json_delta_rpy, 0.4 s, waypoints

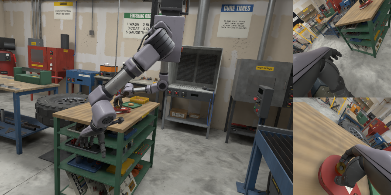R 419 -374 55, -1 -1 -100, 89 -45 -1, 45, tips 15 17 124, 23 77 126, 5 77 125, -13 77 122, -34 77 110. L 228 562 122, -6 0 -100, -78 63 4, 96, tips 15 20 118, 27 -113 120, 5 -115 121, -17 -114 117, -41 -110 98. Base. Camera -73 1274 536, 14 -97 -21, -98 -16 9

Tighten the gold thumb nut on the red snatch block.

{"right": {"position": {"x": 2.1, "y": -0.8, "z": 1.2}, "rotation": {"roll": 0.0, "pitch": -0.5, "yaw": 47.4}, "thumb": {"thumb_x": 0.1, "thumb_y": 0.1, "thumb_z": 0.0}, "index": {"index_x": 0.1, "index_y": 0.6, "index_z": 0.0}, "middle": {"middle_x": 0.0, "middle_y": 0.2, "middle_z": -0.1}, "ring": {"ring_x": -0.1, "ring_y": 0.0, "ring_z": 0.0}, "little": {"little_x": -0.1, "little_y": 0.1, "little_z": 0.0}}, "left": {"position": {"x": 0.4, "y": -0.1, "z": -0.1}, "thumb": {"thumb_x": 0.6, "thumb_y": 0.5, "thumb_z": -0.4}, "index": {"index_x": 0.3, "index_y": -0.4, "index_z": -0.3}, "middle": {"middle_x": 0.0, "middle_y": 0.0, "middle_z": -0.3}, "ring": {"ring_x": -0.3, "ring_y": 0.2, "ring_z": -0.2}, "little": {"little_x": -0.2, "little_y": -0.6, "little_z": -0.8}}, "base": {"forward": 0.0, "left": -0.1, "turn_left": 0.0}}
